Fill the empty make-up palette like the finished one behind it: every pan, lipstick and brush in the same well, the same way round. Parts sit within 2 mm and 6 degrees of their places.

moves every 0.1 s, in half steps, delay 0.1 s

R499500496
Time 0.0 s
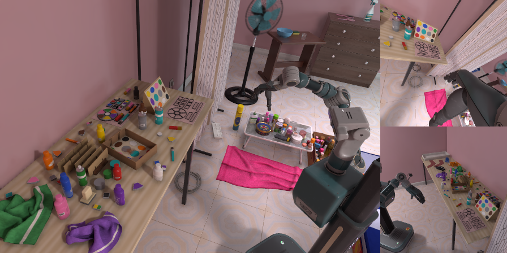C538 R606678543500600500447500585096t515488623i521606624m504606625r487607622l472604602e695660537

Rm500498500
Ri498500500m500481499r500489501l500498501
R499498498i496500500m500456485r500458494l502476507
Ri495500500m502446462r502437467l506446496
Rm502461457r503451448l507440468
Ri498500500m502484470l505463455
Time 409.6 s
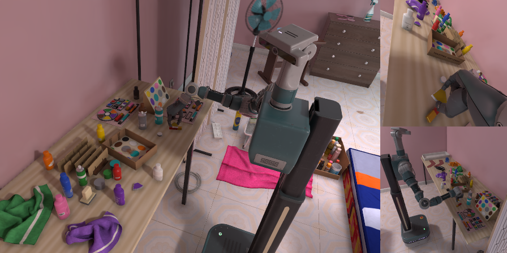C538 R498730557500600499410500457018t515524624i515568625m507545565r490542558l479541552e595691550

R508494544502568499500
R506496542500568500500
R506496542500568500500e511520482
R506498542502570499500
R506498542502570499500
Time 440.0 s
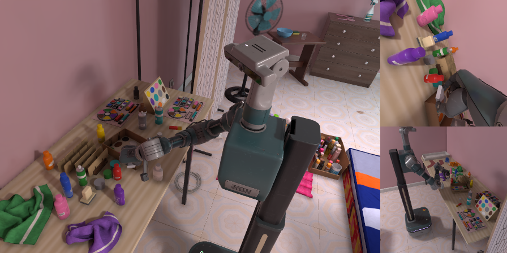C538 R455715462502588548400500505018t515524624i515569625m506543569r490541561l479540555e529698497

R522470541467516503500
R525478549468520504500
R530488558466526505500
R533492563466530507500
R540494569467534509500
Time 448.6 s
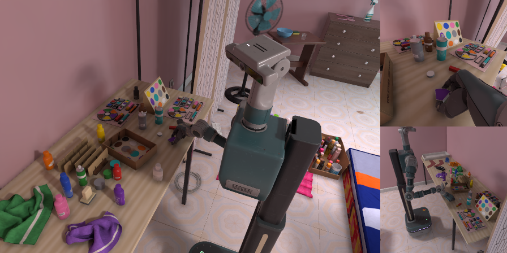C538 R498742535448585492485500599018t515524624i515569625m506544568r490541560l479541555e599714473

R499500498t500498500i500502500
Rt500498500i500502500
Rt500497500i500503500
Rt500495500i500505500
Rt500495500i500505500
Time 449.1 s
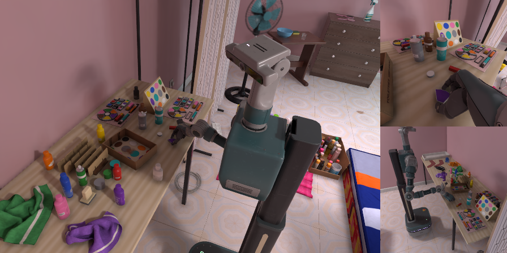C538 R498742534448585492485500599022t515521624i515571625m506544568r490541560l479541555e599714473

Rt500496500
Rt500499500
hold
Rt500501500
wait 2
R499484498499498498500
R499470498501496496500i499500500
R498460501503484495500i500501500m500500502r500500502l500499501
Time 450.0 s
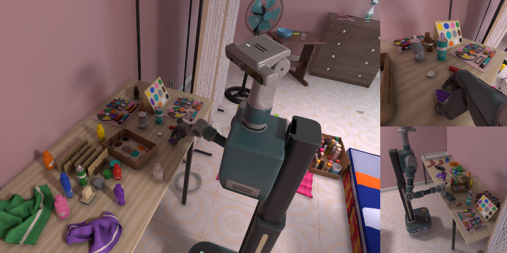C538 R497740534449586492484500599027t515518624i515575625m506544568r490541560l479541555e599714473

R501464502502468493500m500500504l500500502e532462576
R499470504503452491500m500500505l500500503
R499480504504442488500m500500504r499500502l500500502
R496486501507436489500l500500502
R496486501509434489500r500500502
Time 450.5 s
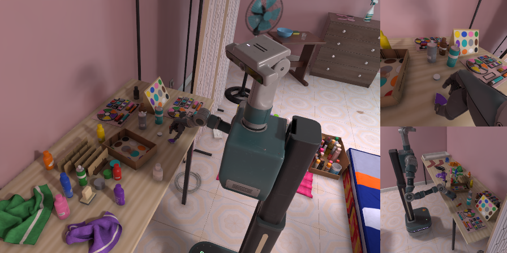C538 R497733535462590478450500587027t515518624i515576625m506543573r490541563l479540558e605704492

R496486499511434488500m500500501r500500502l500499501
R497488499513434487500t500499500
R497492499513434489500r500499501
R497492499516436492500r500499501l501500501
R497490497517436494500
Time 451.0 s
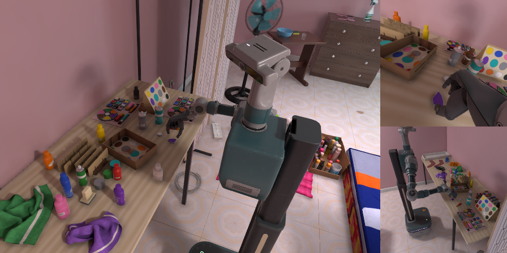C538 R497731535487595473411500545028t515517624i515576625m506543574r490540566l478539559e606682516

R496492495518434496500
R496492495518434498500
R498494494519434500500
R500496494518434503500
R500496494516432505500
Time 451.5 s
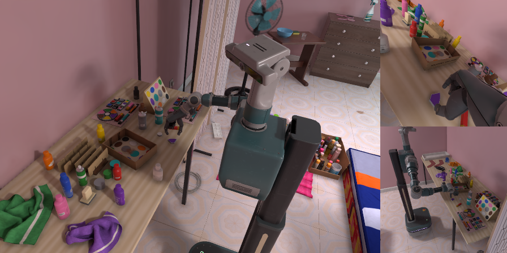C538 R497729535502599486401500489028t515517624i515576625m506543574r490540566l479539560e599672526

R502498493515432506500
R502498493513434506500
R503498495510434505500
R501498496506434506500
R501500497504434505500
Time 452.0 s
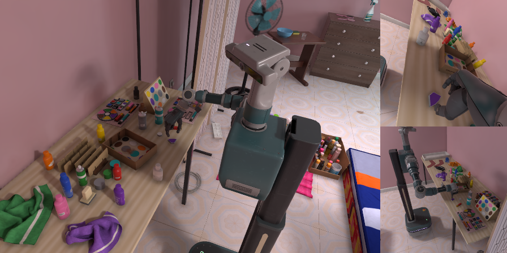C538 R497729534502600498423500436028t515517624i515576625m506543574r490540566l479539560e591674528

R501502497503434503500
R501500497503434501500
R501502497500434500500
R501504497500436500500
R501504497500440500500
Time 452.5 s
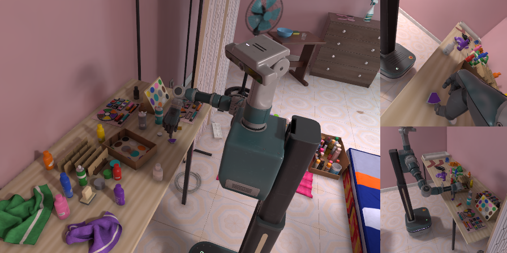C538 R497730534500600500471500404028t515517624i515576625m506543574r490540566l479539560e576678528

R501504497502448499500
R501508497500456500500
R501516497500464500500
R501522497500474500500
R501524497502486499500
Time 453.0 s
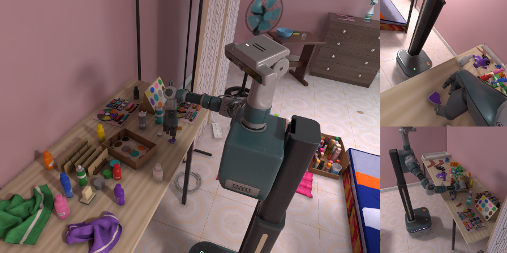C538 R497733534500600499511499401028t515517624i515576625m506543574r490540566l479539560e565679528

R501520497502494499500
R501510497
R501502497
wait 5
R503498497
hold
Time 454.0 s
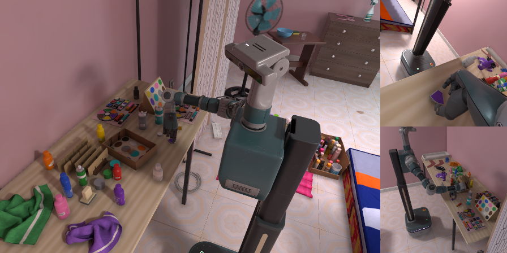C538 R497736534500600500515500401028t515517624i515576625m506543574r490540566l479539560e562680527

hold
hold
R501500497t500503500i500498500
R501504496500498500500t500507500i500493500m500500497r500500498l500500498
R500508494t500500501i500500501m500501500r500501500l500499500
R500510494500498500500t500498500i500502500m500500501r500500501
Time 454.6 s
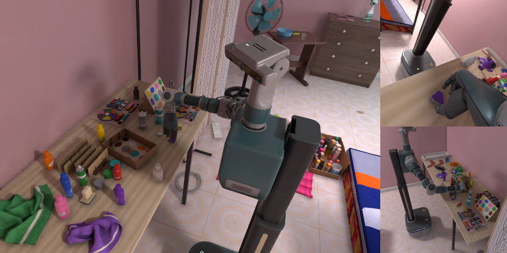C538 R497737534500600500516500401022t515521624i515572625m506543573r490540565l479539559e563681527

R501512497r500500501l500500501
R501512497
R501510497
R501510497
R501510497
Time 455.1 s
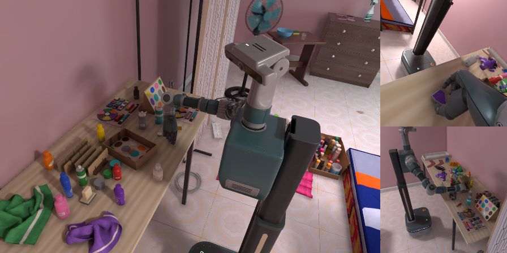C538 R497740534500600500517500401027t515518624i515576625m506543574r490540566l479539560e562682526

R501510497
R501510497
R501498497
hold
hold
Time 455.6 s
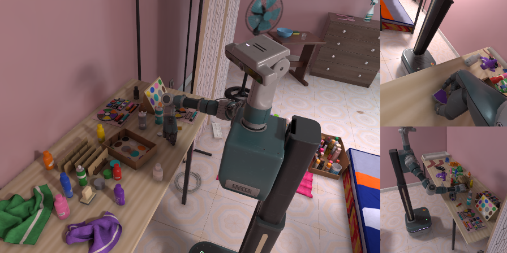C538 R497742534501600500517500401027t515518624i515576625m506543574r490540566l479539560e561682525

hold
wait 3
Rt500505500i500496500
hold
R501496497i500496500
Rt500503500i500496500
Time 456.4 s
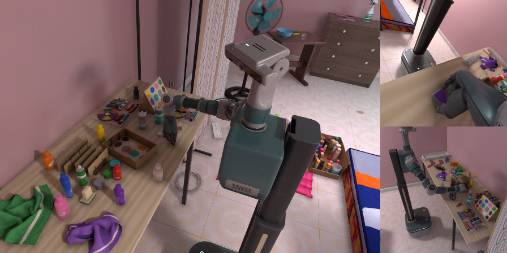C538 R497742534500600500517500401021t515522624i515573625m506543574r490540566l479539560e561682525

Rt500503500i500496500
Rt500503500i500496500
Rt500499500i499500500
Rt500503499i500496499m500500499r500500499l500500499
Rt500506499i501494499m500500497r500500497l501500497
hold
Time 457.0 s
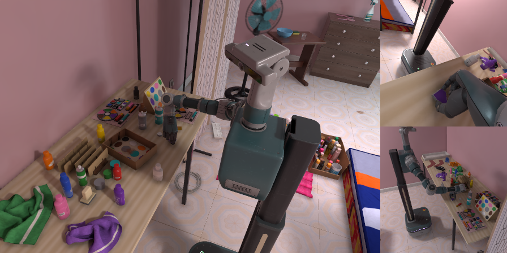C538 R497741534500600500517500401018t515524624i515569625m506543574r490540566l478539559e561682525

Rt501506499i501494499m500500497r500500497l501501497
Rt500507499m500500497r500500497
R501496497m500500497r500500497l500500498
R502484499m500500497r500500497l500500498
R503468503501504502500
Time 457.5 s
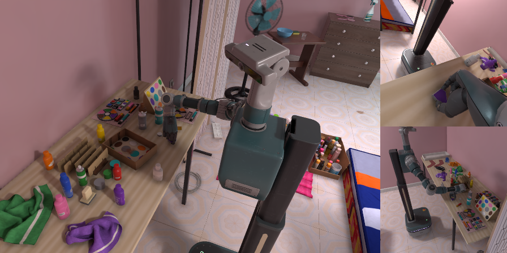C538 R497741534500600500517500401017t515525624i516569625m506544569r490540561l479540555e561682525

R506458517501518502500t501506499i500493499m500500497r500501498l500501498
R509460535500534500500
R511468553500550500500
R513478563500562500500m500501499r500501499l500501499
R516484568500568500500
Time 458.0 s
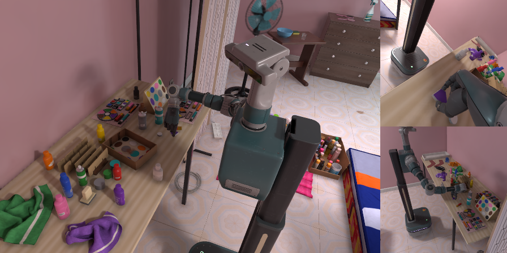C538 R499732542500600500490500401017t515524624i515569625m506544565r490541558l478541553e566678528

R514486569500568500500
R515488571500568500500
R515492571502568499500
R517494570502568499500
R515494571502568499500
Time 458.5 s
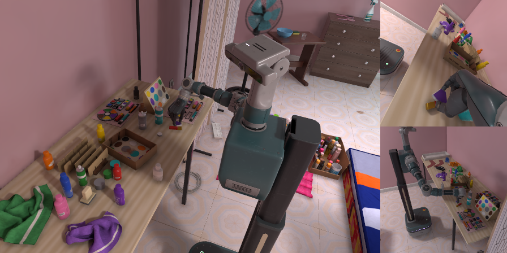C538 R502730561500600500435500424017t515524624i515569625m506544565r490542558l478541552e576675530

R514496569503568501500
R514498569503568501500
R517498570502568499500e525488500
R515500571500568500500e519488500
R514502567502566499500
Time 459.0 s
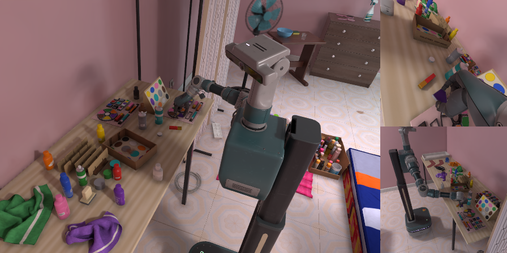C538 R506729579500600500403500474017t515524624i515569625m506544565r490542558l478541552e584672530

R514506563502562499500
R512506555502556499500
R511510547503550501500
R508516535503538501500
R507522527502528499500
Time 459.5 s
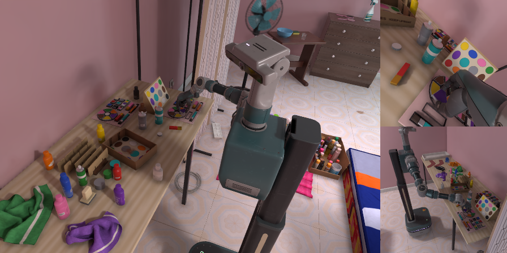C538 R509732595500600500403500524017t515524624i515569625m506544565r490542558l478541552e586671530

R504522513500516500500
R503518501
R501510497
R501504497502500499500
hold
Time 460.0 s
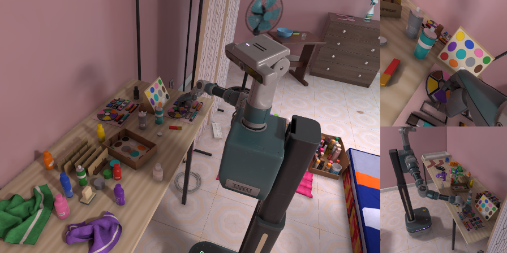C538 R509736598500600500406500534017t515524624i515569625m506544565r490542558l478541552e584673530

hold
hold
Rt499506499r499501499
hold
hold
R503496495
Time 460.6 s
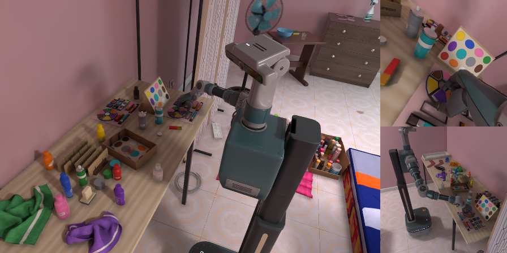C538 R509737598500600500406500534017t514524624i515569625m506544565r490542557l478542552e584673530

hold
hold
hold
R501498497
R499500498500502500500
hold
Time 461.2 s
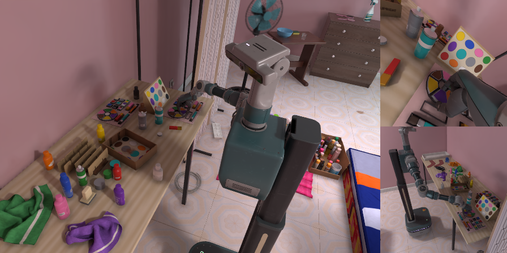C538 R509737598500600500406500534017t514524624i515568625m506544565r490542557l478542552e585673530

R501502496500502500500
R501504496
R501506496
R501504497t501507499
R501502497
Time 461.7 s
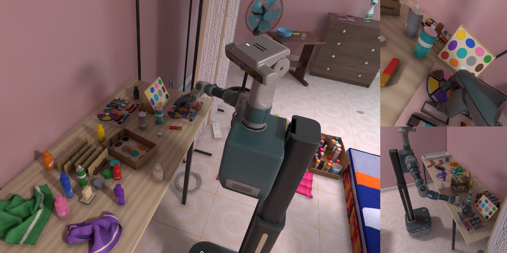C538 R509738598500600500406500535017t514524624i515568625m506544565r490542557l478542552e584674529

R501502497
hold
hold
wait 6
R503498495t501504499i501496499
Rt500501500i500499500
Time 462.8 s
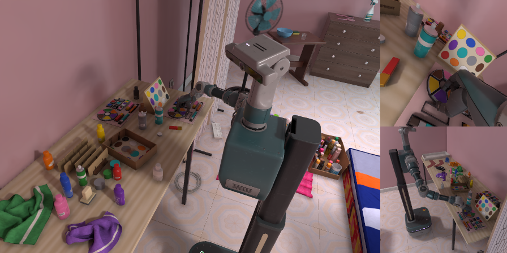C538 R509739598500600500406500535017t514524624i515569625m506544565r490542557l478542552e583674529

Rt500499500i500501500
R501496497t500498500i500501500
Rt500497500i500502500
Rt500497500i500503500
Rt500496500
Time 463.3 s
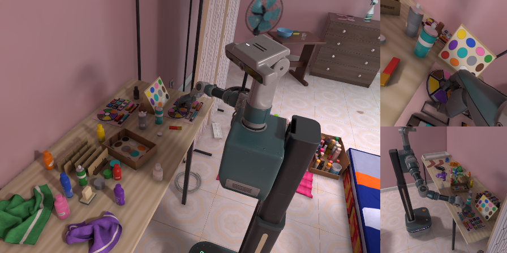C538 R509738598500600500406500535020t514523624i515571626m506544565r490542557l478542552e584674529

Rt500496500
Rt500496500
hold
hold
R501496496t500501500m500499504r500500502l500499502
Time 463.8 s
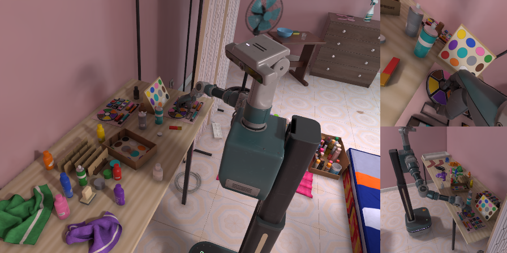C538 R509738598500600500406500535026t514518624i515573626m506544565r490542557l478542552e584674529

Rm500500506r500500504l501497503
R501494497m500500506r500499503l501498504
R501492497m500500505r500499502l500500502
R501490497m500500502r500498504l500500502
R501490496m500500502
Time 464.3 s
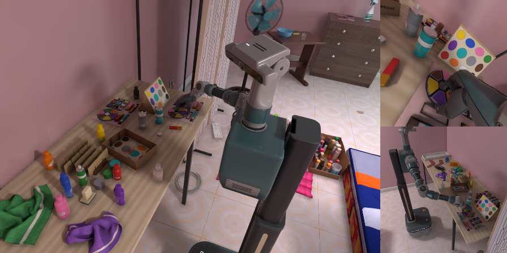C538 R509738598500600500406500535024t514519624i515573626m506544572r490541561l478540556e584674529

R501488497m500500502r500499503l501500502
R501486497r500500502
Rl500500502
hold
Rr500500501l500500501
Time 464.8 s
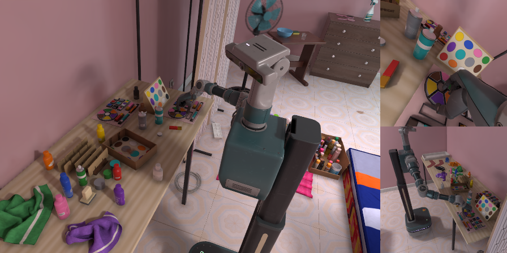C538 R509736598500600500406500535024t514519624i515573626m507544574r490540566l478539559e585673530

hold
R503492497t500504500i500495500
R501478497t500505500i500494500
R497464497500508500500
R488456496500520500500t500504500
R480460492500536500500t501503500i501495499m500500499r500500499
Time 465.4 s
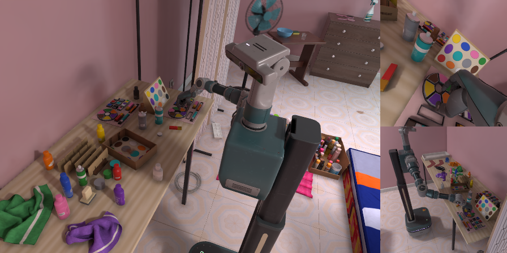C538 R508731598500600500408500538017t515524624i515568626m507544574r490540566l478539559e586671530

R471470489500550500500t500499500i500499500m499500500r500501500
R468482479500560500500t500501500i500501500r500501500
R470490466500564500500m500500501r500500501
R479496450500566500500t500501500
R488502432500568500500
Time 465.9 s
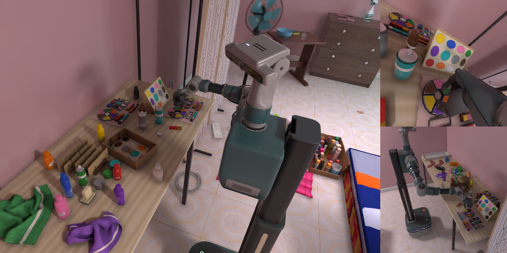C538 R501726593500600500435501576014t515526624i515567625m506544574r490540566l478539559e588666532

R496506419500568500500
R503508408500564500500r500500499
R511512406500556500500
R513516413500548500500
R512520429500538500500
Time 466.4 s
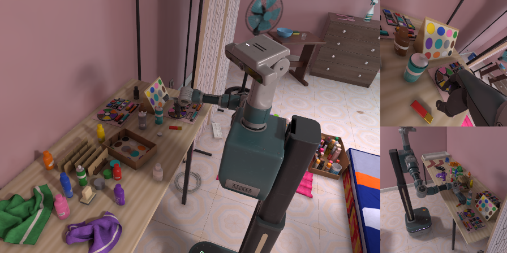C538 R501728572500600500483500599015t515526624i515567625m506544575r490540566l478539559e588674528

R508526447499526498500
R505530465499516498500
R503526482
R504518492
R503510497
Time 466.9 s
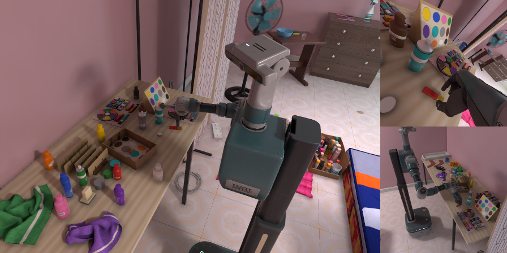C538 R503734563500600501500499600015t515526624i515567625m506544575r490540566l478539559e586682524

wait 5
R499498498
hold
hold
hold
R502500499
R501504502
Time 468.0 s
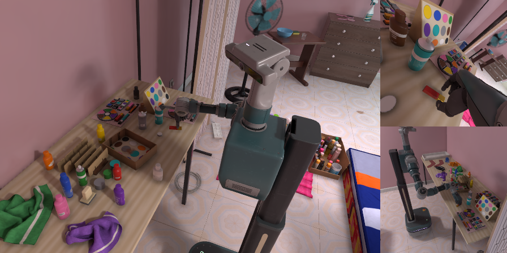C538 R503735563500600500500500600015t515526624i515567625m506544575r490540566l478539559e585683524

R501508504
R501510502
R502510499
R501510497
R501510497
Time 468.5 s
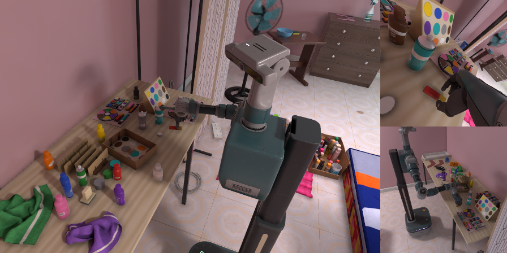C538 R503738564500600500500500600015t515526624i515567625m506544575r490540566l478539559e585684523

R501510497
R501510497
R501510497
R499510498
R499512498
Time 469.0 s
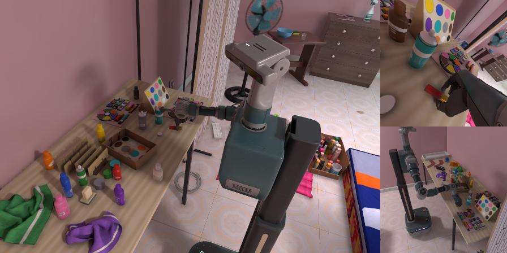C538 R503741564500600500500500600015t515526624i515567625m506544575r490540566l478539559e585685522

R499510498
R501498496
hold
R501498497
hold
